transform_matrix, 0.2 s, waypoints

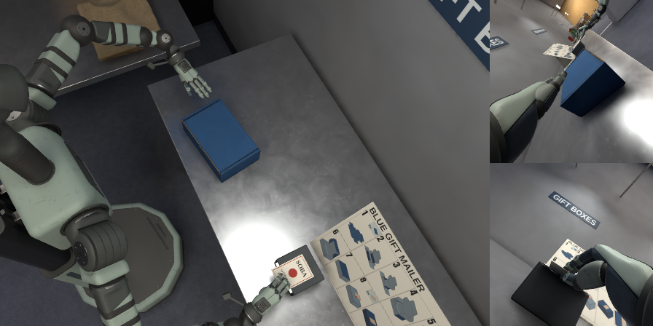R 421 -521 882, 86 19 -48, 50 -10 86, 0, tips 13 35 103, 19 44 106, 4 48 104, -11 49 102. L 569 190 895, 4 -29 -96, -15 94 -30, 23, tips 47 -87 62, 22 -121 81, 4 -126 89, -15 -121 82. Base. Camera 221 -534 2097, 26 29 -92, 81 -59 4
right matrix: -0.114 0.500 0.858 0.421 0.976 -0.103 0.190 -0.521 0.183 0.860 -0.476 0.882; gripper: 0.000; thumb: 0.013 0.035 0.103; index: 0.019 0.044 0.106; middle: 0.004 0.048 0.104; ring: -0.011 0.049 0.102
left matrix: -0.988 -0.149 0.043 0.569 -0.155 0.943 -0.293 0.190 0.003 -0.297 -0.955 0.895; gripper: 0.023; thumb: 0.047 -0.087 0.062; index: 0.022 -0.121 0.081; middle: 0.004 -0.126 0.089; ring: -0.015 -0.121 0.082
base: 0.000 0.000 0.000

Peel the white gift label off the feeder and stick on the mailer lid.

right matrix: -0.116 0.502 0.857 0.416 0.976 -0.101 0.192 -0.519 0.183 0.859 -0.478 0.902; thumb: 0.014 0.045 0.100; index: 0.017 0.034 0.102; middle: 0.004 0.047 0.104
left matrix: -0.988 -0.149 0.043 0.569 -0.155 0.943 -0.294 0.190 0.003 -0.297 -0.955 0.895; gripper: 0.024; thumb: 0.046 -0.087 0.062; middle: 0.004 -0.129 0.086
